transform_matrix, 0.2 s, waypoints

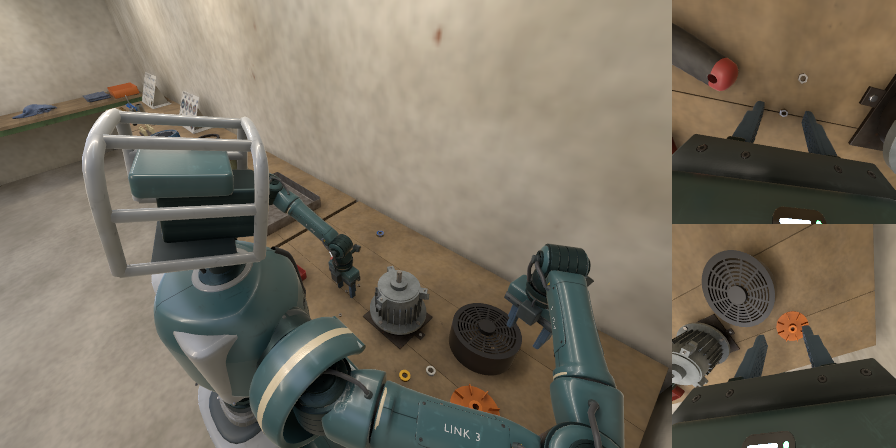R 476 -361 253, 0 1 -100, -16 -99 -1, 50. L 399 155 15, 1 -1 -100, 1 -100 1, 54. Base. Camera -29 -423 869, 46 64 -61, 76 -64 -10
right matrix: 0.987 -0.161 0.002 0.476 -0.161 -0.987 0.011 -0.361 0.001 -0.011 -1.000 0.253; gripper: 0.050
left matrix: 1.000 0.012 0.006 0.399 0.012 -1.000 -0.011 0.155 0.006 0.011 -1.000 0.015; gripper: 0.054
base: 0.000 0.000 0.000

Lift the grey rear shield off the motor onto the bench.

left gripper: 0.064
